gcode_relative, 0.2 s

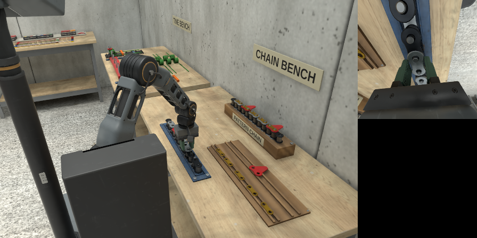R 273 -359 61, 0 0 -100, 6 100 0, 32. Base. Camera -707 47 770, 82 -31 -47, -38 -93 -4

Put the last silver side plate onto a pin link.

G91 G1 X0.0 Y0.0 Z0.0 A0.0 B0.0 C0.0 S47.3
